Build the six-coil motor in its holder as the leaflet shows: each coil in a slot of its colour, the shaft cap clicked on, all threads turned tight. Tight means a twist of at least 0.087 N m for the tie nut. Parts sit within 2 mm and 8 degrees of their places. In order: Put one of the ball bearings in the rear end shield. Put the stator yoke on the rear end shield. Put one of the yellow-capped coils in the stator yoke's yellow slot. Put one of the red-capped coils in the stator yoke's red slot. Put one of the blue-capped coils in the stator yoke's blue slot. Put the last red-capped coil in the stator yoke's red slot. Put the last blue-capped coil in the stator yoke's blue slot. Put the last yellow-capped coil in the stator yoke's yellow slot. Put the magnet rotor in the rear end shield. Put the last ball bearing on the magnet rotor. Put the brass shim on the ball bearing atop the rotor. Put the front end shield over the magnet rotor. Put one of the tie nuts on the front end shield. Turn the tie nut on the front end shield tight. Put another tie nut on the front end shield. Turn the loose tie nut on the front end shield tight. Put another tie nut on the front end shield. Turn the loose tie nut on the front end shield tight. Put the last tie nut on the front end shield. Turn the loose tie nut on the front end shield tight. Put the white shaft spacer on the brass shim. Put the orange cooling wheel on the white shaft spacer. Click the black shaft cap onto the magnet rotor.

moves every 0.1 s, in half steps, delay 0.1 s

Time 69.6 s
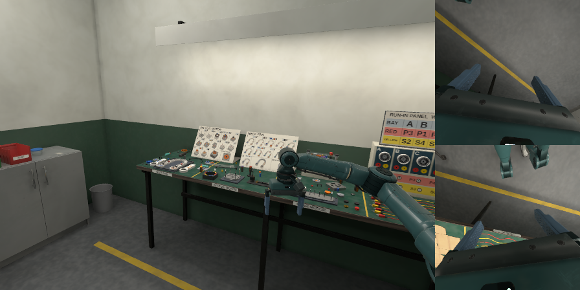C513 R732592422500600499400500500110e800550397 L558610448501600499400501500110e630570433

hold
L504498487496500501500
L508494467489500503500
L513488441481500507500
L517482420475500507500
L518480403469500506500
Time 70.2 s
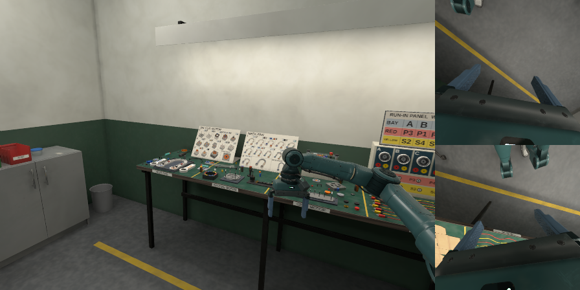C513 R731592422500600499400500500110e800550397 L560609442498600492400498501110e633571433

L517478399468500503500
L517476399468498503500
L517474399468496501500
L518472397470496497500e506502500
L517468399470494495500e502496499
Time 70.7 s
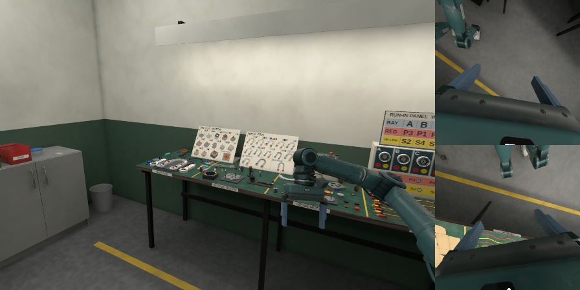C513 R732592422500600499400500500110e800550397 L564602416495594466400495500110e639574434

L521464400471494493500
L525462401471492493500
L528458406473490492500
L531456409474490490500
L536452415474488488500e490490499
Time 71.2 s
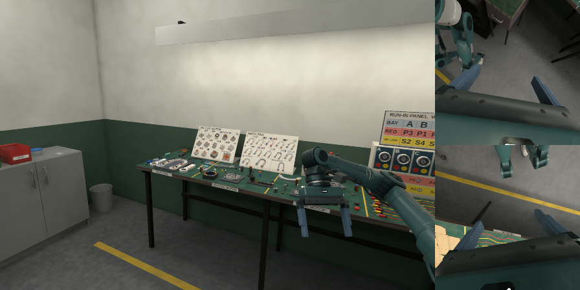C513 R732592422500600499400500500110e800551396 L571592388504582442400500494110e638574434

L541448418474486488500e492486498
L547446426477484487500e492486498
L551444434479482487500e492488498
L558440444479480487500
L564440452481480486500
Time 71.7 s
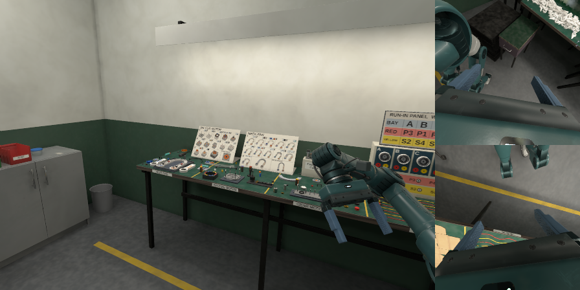C513 R731592422500600499400500500110e800550397 L583578369521567429403508479110e636570433

L568440466483478487500
L574440476485476487500e507488496
L578444492489474488500e516488496
L582448503490474491500e518494497
L582454518492472493500e514510502
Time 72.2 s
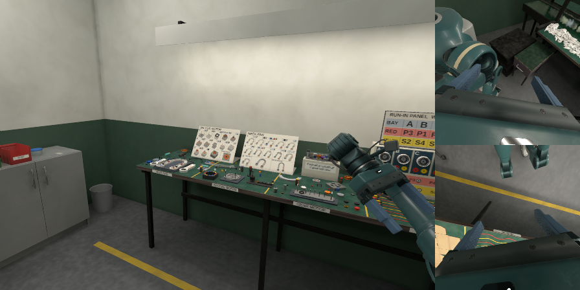C513 R732592422500600499400500500110e800551397 L603562362543555428410514458110e638567432

L582460533493470494500e495532509
L578470546495470494500e475556515
L575478557497470495500e430588519
L570490568501470498500e363626512
L563500577501470502500e327626487
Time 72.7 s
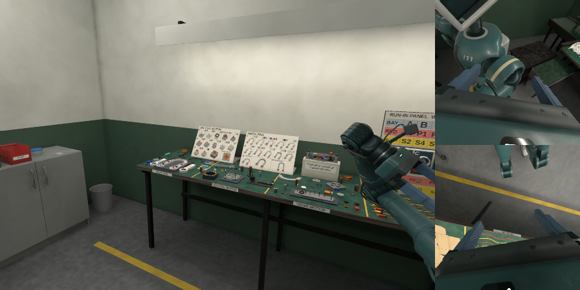C513 R732592422500600499400500500110e800550397 L624554373562550440425516436110e634578435

L552512584503470505500e326602459
L545520588505470506500e348570443
L535528594506472508500e365546433
L524538595507472510500e389522432
L514546596507474512500e402512429
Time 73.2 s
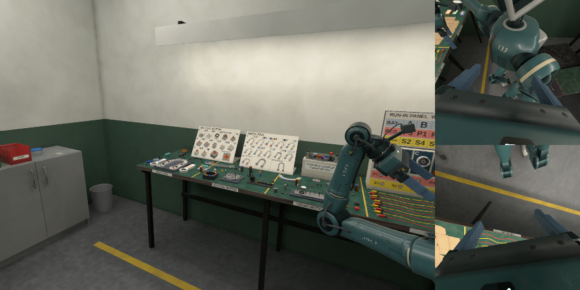C513 R731592422500600499400500500110e800551396 L636559395571557458442514420110e594601425

L504550593508476515500e422502438
L495556588508478517500e437496444
L485560585507480519500e445492446
L478564581508480521500e452488450
L473564578508482523500e460482457
